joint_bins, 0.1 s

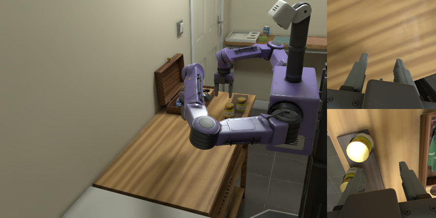R joints 124 79 68 131 -40 -116 3, 376 -283 923, 0 0 -100, 100 -5 0, 63. L joints 95 36 104 109 -46 -119 76, 464 72 972, 13 -10 -99, -61 -80 0, 49. Torso joints 648. Base. Camera 103 1284 1642, 33 -83 -45, -94 -34 -7

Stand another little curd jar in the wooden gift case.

129 127 128 133 128 130 133 171 128 128 128 128 128 128 128 133 128 128 128 128
